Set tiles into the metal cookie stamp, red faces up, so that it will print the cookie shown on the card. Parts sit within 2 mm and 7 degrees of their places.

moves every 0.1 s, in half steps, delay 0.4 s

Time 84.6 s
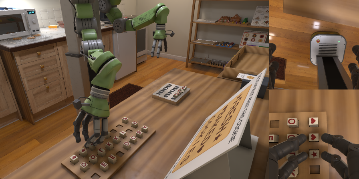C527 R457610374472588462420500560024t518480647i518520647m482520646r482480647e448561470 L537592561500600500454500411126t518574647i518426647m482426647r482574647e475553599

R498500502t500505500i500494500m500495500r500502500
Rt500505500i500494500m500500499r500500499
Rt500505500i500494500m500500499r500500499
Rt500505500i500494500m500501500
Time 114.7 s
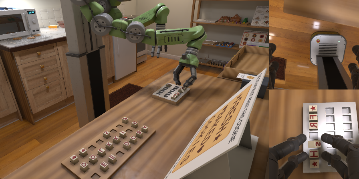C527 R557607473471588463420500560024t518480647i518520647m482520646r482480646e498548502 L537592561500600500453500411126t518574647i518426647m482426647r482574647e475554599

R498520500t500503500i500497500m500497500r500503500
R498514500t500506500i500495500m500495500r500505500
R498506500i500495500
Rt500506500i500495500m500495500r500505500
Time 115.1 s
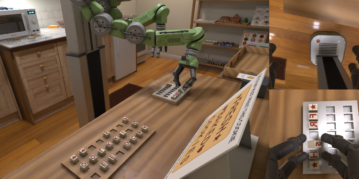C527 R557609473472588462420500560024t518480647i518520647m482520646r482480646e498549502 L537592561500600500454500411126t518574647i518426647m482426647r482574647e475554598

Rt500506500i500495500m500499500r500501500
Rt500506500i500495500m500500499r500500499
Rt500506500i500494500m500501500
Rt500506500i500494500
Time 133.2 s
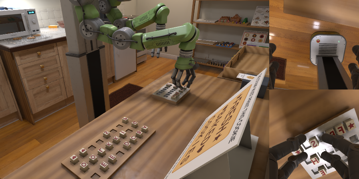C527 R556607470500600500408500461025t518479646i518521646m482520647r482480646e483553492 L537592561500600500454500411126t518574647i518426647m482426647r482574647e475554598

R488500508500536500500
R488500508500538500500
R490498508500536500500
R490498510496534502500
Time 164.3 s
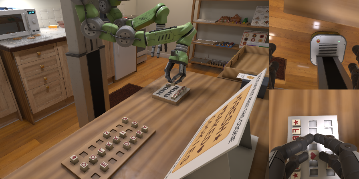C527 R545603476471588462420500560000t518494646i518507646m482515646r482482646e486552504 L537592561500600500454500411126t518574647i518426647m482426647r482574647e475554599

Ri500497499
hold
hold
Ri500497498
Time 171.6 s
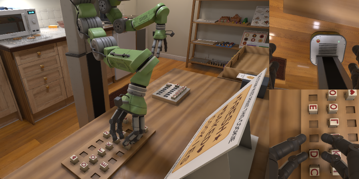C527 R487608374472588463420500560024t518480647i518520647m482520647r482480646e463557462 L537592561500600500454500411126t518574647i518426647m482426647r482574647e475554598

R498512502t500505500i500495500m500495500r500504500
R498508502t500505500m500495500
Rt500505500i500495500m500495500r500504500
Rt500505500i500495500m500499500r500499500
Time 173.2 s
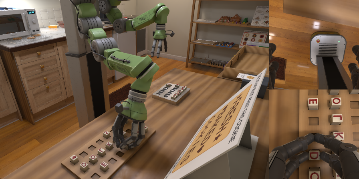C527 R487614374472588463420500560000t518494646i518507646m482516646r482483646e463558462 L537592561500600500454500411126t518574647i518426647m482426647r482574647e475554598

R500474504
R500474502t500503498i500495498
hold
hold
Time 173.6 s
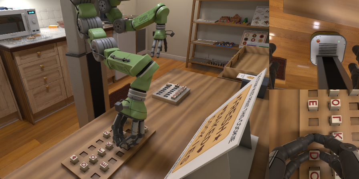C527 R487612374472588463420500560000t518494647i518507646m482516646r482484647e463558462 L537592560500600500454500411126t518574647i518426647m482426647r482574647e475554598

R498498502i500496498
Rt500503499
hold
hold
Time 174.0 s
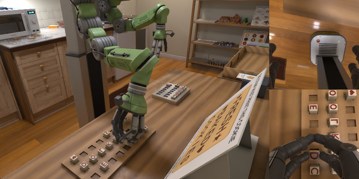C527 R487607374472588463420500560000t518494646i518507646m482516646r482484647e463557462 L537592561500600500454500411126t518574647i518426647m482426647r482574647e475554598

R502488506
R506480514
R516478530
R526480550t500502498
R538486570e508502538
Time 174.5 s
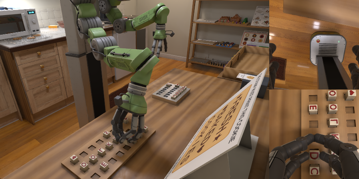C527 R487607374472588463420500560000t518494646i518507646m482516646r482484647e463557462 L537592560500600500454500411126t518574647i518426647m482426647r482574647e475554598

R546492586
R548496592
R550500594t500503499
R550498590
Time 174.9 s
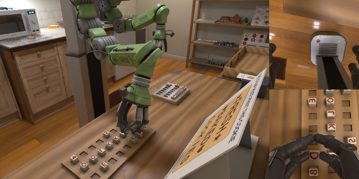C527 R492603381472588462420500560000t518494646i518507646m482516646r482484647e464557466 L537592560500600500454500411126t518574647i518426647m482426647r482574647e475554598

R550498590
R550500592
R550500592
R550500592
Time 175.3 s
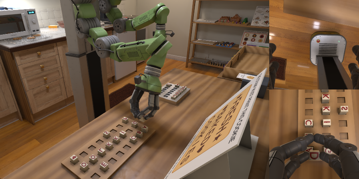C527 R503602401472588462420501560000t518493646i518506646m482516646r482484647e465559477 L537592561500600500454500411126t518574647i518426647m482426647r482574647e475553599

R550500592t500502499
R550500592
R550500592
R550498592
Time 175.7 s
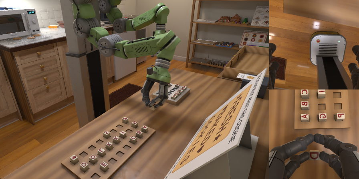C527 R514602420472588462420501560000t518494646i518506646m482516646r482484647e467560485 L537592561500600500454500411126t518574647i518426647m482426647r482574647e475553599

R550498590
R550498590
R550500590
R550500590
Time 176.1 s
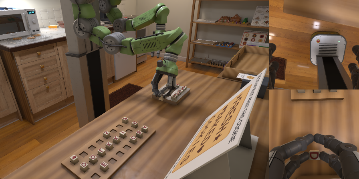C527 R526603440472588462420500560000t518493646i518506646m482516646r482484647e472558492 L537592561500600500454500411126t518574647i518426647m482426647r482574647e475553599

R548500590
R542502580
R536506570
R526510552
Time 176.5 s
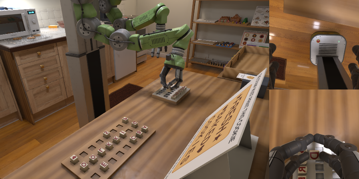C527 R537603460472588462420500560000t518493646i518506646m482516646r482484647e479556498 L537592561500600500454500411126t518574647i518426647m482426647r482574647e475553599

R518510532
R508506516
hold
hold
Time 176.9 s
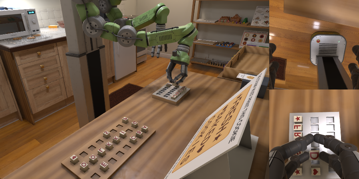C527 R547604476471588462420500560000t518493646i518506646m482516646r482484647e487553504 L537592561500600500454500411126t518574647i518426647m482426647r482574647e475553599

hold
hold
hold
R496500498
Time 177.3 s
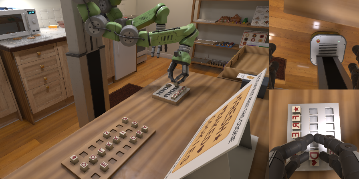C527 R549605479472588462420500560000t518493646i518506646m482516646r482484647e489552506 L537592561500600500454500411126t518574647i518426647m482426647r482574647e475553599

hold
R496498498
hold
hold
hold
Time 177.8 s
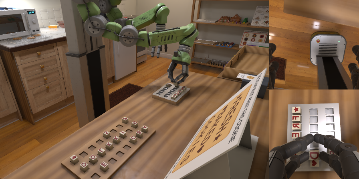C527 R548605479472588463420500560000t518493646i518506646m482516646r482484647e489553505 L537592561500600500454500411126t518574647i518426647m482426647r482574647e475553599

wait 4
R498504500
R498510500
R498514500
R498516500
R498516500
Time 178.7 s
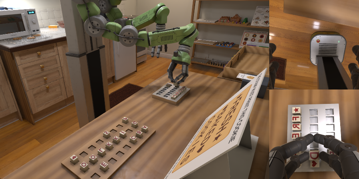C527 R548605479472588463420500560000t518493646i518506646m482516646r482484647e489553505 L537592561500600500454500411126t518574647i518426647m482426647r482574647e475553599

R498516500
R498512500
R498508500
R498504500
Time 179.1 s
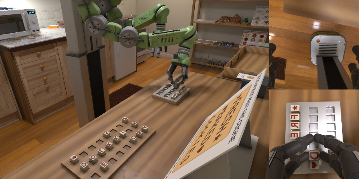C527 R548608479472588463420500560000t518493646i518506646m482516646r482484647e489554505 L537592561500600500454500411126t518574647i518426647m482426647r482574647e475553599

hold
hold
hold
hold
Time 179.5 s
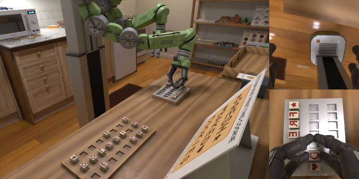C527 R548611479472588463420500560000t518493646i518506646m482516646r482484647e489555505 L537592561500600500454500411126t518574647i518426647m482426647r482574647e475553599

Ri500497498
Rt500498500i500502500m500497499r500503499
Rt500490501i500510501m500501500r500499500
Rt500486501i500514501m500504500r500496500
hold
Rm500503500r500497500
Rr500499500
hold
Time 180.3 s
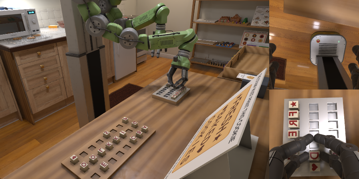C527 R549612479472588463420500560002t518490646i518509646m482517646r482483647e489556505 L537592561500600500454500411126t518574647i518426647m482426647r482574647e475553599

hold
Rt500501500
Ri500499500
hold
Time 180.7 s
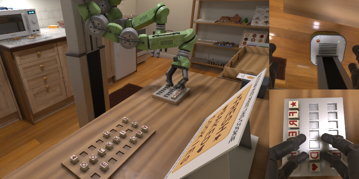C527 R549611479472588463420500560025t518480647i518521647m482520647r482480647e489556505 L537592561500600500454500411126t518574647i518426647m482426647r482574647e475553599

hold
R496490500i500501500
R496480498i500501500
R494474494
R490472486
R480476470
R468482450
R456490428
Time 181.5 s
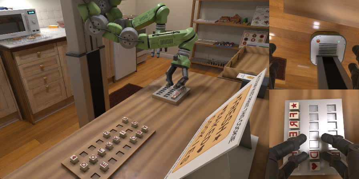C527 R548610479472588463420500560024t518480647i518520647m482520647r482480647e489555505 L537592561500600500454500411126t518574647i518426647m482426647r482574647e475553599

R446496416
R442500410
R444500410
R444498408
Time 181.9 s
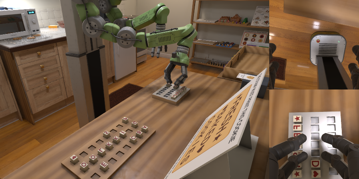C527 R545605472472589463420500560025t518480647i518521647m482520647r482480647e485554503 L537592561500600500454500411126t518574647i518426647m482426647r482574647e475553599

R444498410
R444500410
R444500412
R444498410
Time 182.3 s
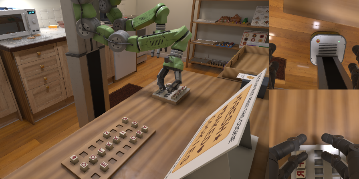C527 R533604453472589463420500560025t518480647i518521647m482520647r482480647e476558496 L537592561500600500454500411126t518574647i518426647m482426647r482574647e475553599

R446498410
R446498412
R444498412
R444498410
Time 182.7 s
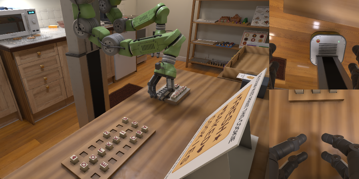C527 R520604434472589463420500560025t518480647i518521647m482520647r482480647e469560490 L537592561500600500454500411126t518574647i518426647m482426647r482574647e475553599

R444498410
R444500412
R446498412
R446498412
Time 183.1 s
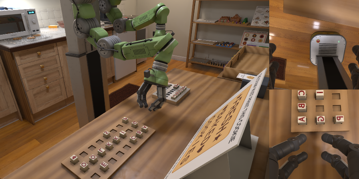C527 R508604414472589463420500560025t518480647i518521647m482520647r482480647e466561483 L537592561500600500454500411126t518574647i518426647m482426647r482574647e475553599

R446498412
R444496410
R444496410
R446498412
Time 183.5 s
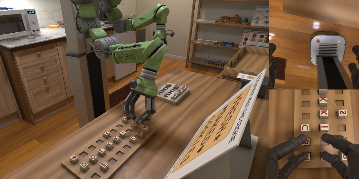C527 R496605394472589463420500560025t518480647i518521647m482520647r482480647e464560475 L537592561500600500454500411126t518574647i518426647m482426647r482574647e475553599

R448498414
R452504422
R458510432
R468514450
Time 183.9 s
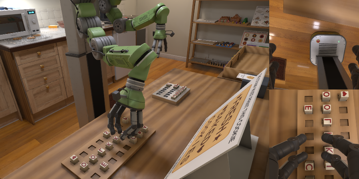C527 R484605374472589463420499560025t518480647i518521647m482520647r482480647e462556463 L537592561500600500454500411126t518574647i518426647m482426647r482574647e475553599

R480514470
R492508488
hold
hold
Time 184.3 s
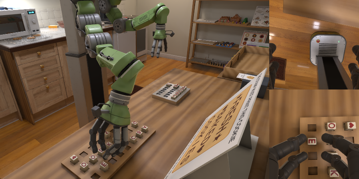C527 R473606356471589464420499560025t518480647i518521647m482520647r482480647e460550450 L537592560500600500454500411126t518574647i518426647m482426647r482574647e475553599

hold
R500498502
R500502502
R500510502
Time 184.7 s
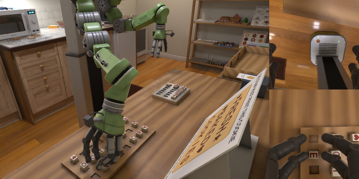C527 R470609352472588463420500560025t518480647i518521647m482520647r482480647e459548447 L537592560500600500454500411126t518574647i518426647m482426647r482574647e475553599

R502516504
R502518504
R500514502t500505500i500495500m500495500r500505500
R500508502
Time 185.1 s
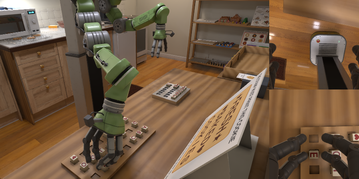C527 R470609352472588463420500560025t518480647i518521647m482520647r482480647e459548447 L537592560500600500454500411126t518574647i518426647m482426647r482574647e475553599

Rt500505500i500495500m500495500r500505500
R498500504t500505500i500494500m500495500r500502500
Rt500505500i500495500m500500499r500500499
Rt500505500i500494500m500501500
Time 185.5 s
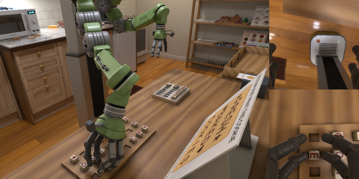C527 R471613352472588463420500560023t518481647i518520647m482520647r482481647e459548446 L537592560500600500454500411126t518574647i518426647m482426647r482574647e475553599

Rt500505500i500494500
Rt500505500i500494500
Rt500505500i500494500r500500501
Rt500502498i500497498m500496498r500503499
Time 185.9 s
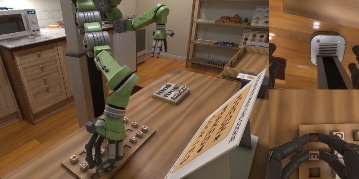C527 R471614352472588463420500560009t518488647i518513647m482516647r482483647e459549447 L537592561500600500454500411126t518574647i518426647m482426647r482574647e475553599

Rt500504497i500492495m500490496r500508497
Ri500493496m500491497r500508497
R500494502t500502499i500497498m500495499r500504499
R500492502
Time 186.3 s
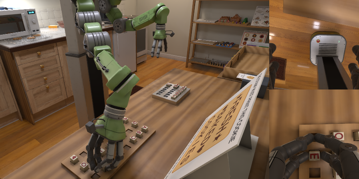C527 R471614352472588463420500560000t518493647i518508647m482518647r482483646e459549447 L537592560500600500454500411126t518574647i518426647m482426647r482574647e475553599

R500486502
R498478504i500497499
R498472504
R500472502
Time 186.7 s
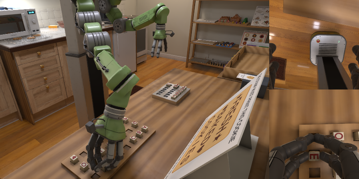C527 R471614352472588463420500560000t518494646i518506646m482516646r482484646e459549447 L537592560500600500454500411126t518574647i518426647m482426647r482574647e475553599

R500480502
hold
hold
hold
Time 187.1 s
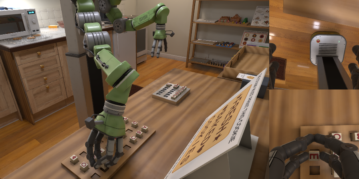C527 R471610352472588462420500560000t518494646i518507646m482516646r482483646e459548447 L537592560500600500454500411126t518574647i518426647m482426647r482574647e475553599

hold
hold
hold
R500496506
hold
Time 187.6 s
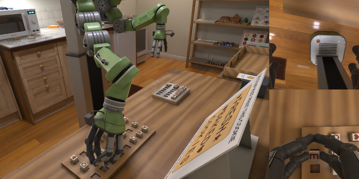C527 R471608352472588463420500560000t518494646i518507646m482516646r482483646e459548447 L537592560500600500454500411126t518574647i518426647m482426647r482574647e475553599

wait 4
R498496504
R500494506
R502488508
R508480516
R518480536
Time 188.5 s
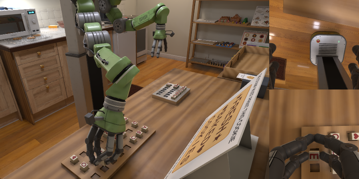C527 R471607352472588463420500560000t518494646i518507646m482516646r482483646e459548447 L537592560500600500454500411126t518574647i518426647m482426647r482574647e475553599

R530482554
R542486576
R552492592
R554496598
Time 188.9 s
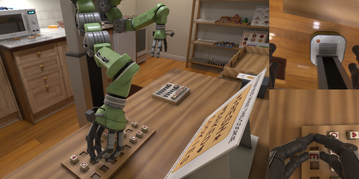C527 R472605354472588463420500560000t518494646i518507646m482516646r482483646e459549449 L537592560500600500454500411126t518574647i518426647m482426647r482574647e475553599

R556498598
R556500598
R556500598
R556500598
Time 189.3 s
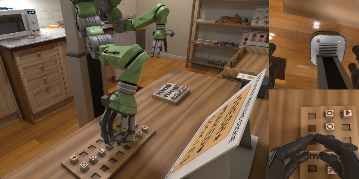C527 R481603369472588462420501560000t518494646i518507646m482516646r482483646e461555460 L537592561500600500454500411126t518574647i518426647m482426647r482574647e475553599

R556500598
R556500598
R556500598
R556500598
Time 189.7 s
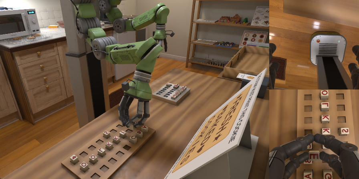C527 R493602390472588462420501560000t518494646i518507646m482516646r482483646e463559473 L537592561500600500454500411126t518574647i518426647m482426647r482574647e475553599

R556500598
R558500600
R556500598
R556500598
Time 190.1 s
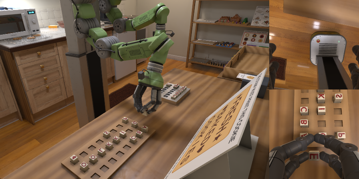C527 R506602410472588462420501560000t518494646i518507646m482516646r482483646e465561483 L537592561500600500454500411126t518574647i518426647m482426647r482574647e475553599

R556500598
R556500596
R556500596
R556498598
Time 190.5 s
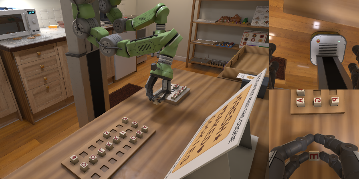C527 R519603431472588462420500560000t518494646i518507646m482516646r482483646e469560490 L537592561500600500454500411126t518574647i518426647m482426647r482574647e475553599

R552500594
R548504586
R540508574
R530510554
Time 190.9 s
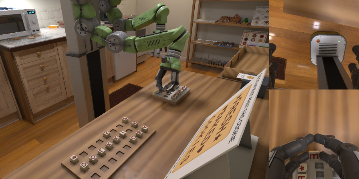C527 R532603452472588462420500560000t518494646i518507646m482516646r482483646e475557496 L537592561500600500454500411126t518574647i518426647m482426647r482574647e475553599

R518510534
R506504516
R500500504
hold
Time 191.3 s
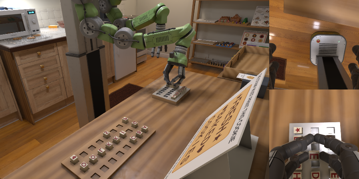C527 R543604471471588462420500560000t518494646i518507646m482516646r482483646e484554502 L537592561500600500454500411126t518574647i518426647m482426647r482574647e475553599

hold
hold
hold
R498500498
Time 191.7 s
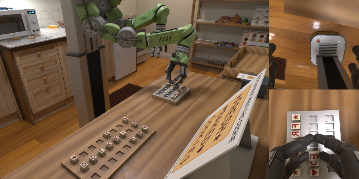C527 R545605476472588462420500560000t518494646i518507646m482516646r482483646e486554504 L537592561500600500454500411126t518574647i518426647m482426647r482574647e475553599

R496500496
hold
hold
hold
hold
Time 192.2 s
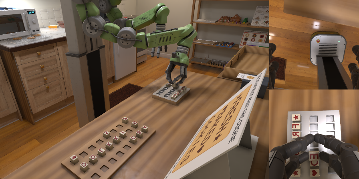C527 R545605475472588463420500560000t518494646i518507646m482516646r482483646e486554504 L537592561500600500454500411126t518574647i518426647m482426647r482574647e475553599

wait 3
R498504500
R498510500
R498514500
R496516498
R496516500
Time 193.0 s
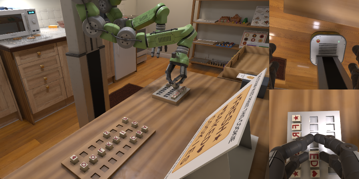C527 R545605475472588463420500560000t518494646i518507646m482516646r482483646e486554504 L537592561500600500454500411126t518574647i518426647m482426647r482574647e475553599

R498514500
R498510500
R498510500
R498506500
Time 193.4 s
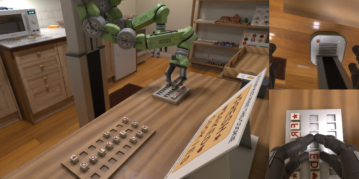C527 R545608475472588463420500560000t518494646i518507646m482516646r482483646e486556504 L537592561500600500454500411126t518574647i518426647m482426647r482574647e475553599

hold
hold
hold
hold
